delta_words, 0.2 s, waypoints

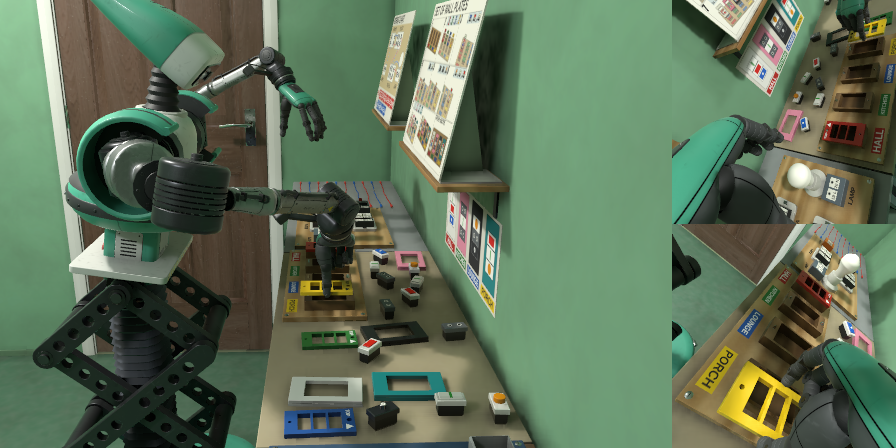R -19 471 1149, -1 100 1, -4 -1 100, 37, tips 15 10 125, 15 80 125, 6 44 68, -10 41 61, -21 40 55. L -102 244 1636, 2 100 1, -73 1 68, 96, tips 15 12 123, 21 -106 124, 4 -106 125, -13 -107 122, -28 -104 102. Base. Camera 546, 0 29 96, 100 0 0

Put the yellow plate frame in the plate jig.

R right 4 down 10 away 32 tipaway 0 close 14t500504499i500496500m500500500r500500500l500500500 L left 1 up 1 ccw 1 B500500500
